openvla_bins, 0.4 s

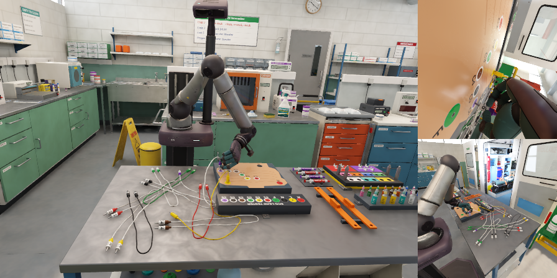R 42 118 1106, -88 48 -3, 25 39 -88, 0, tips 18 36 106, 18 57 108, 7 45 63, -10 43 56, -22 42 51. Base. Camera 506, 5 -95 -30

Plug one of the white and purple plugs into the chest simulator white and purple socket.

129 129 129 128 128 128 0 129 133 125 129 122 124 128 128 128 128 128 128 128 128 128 128 128 128
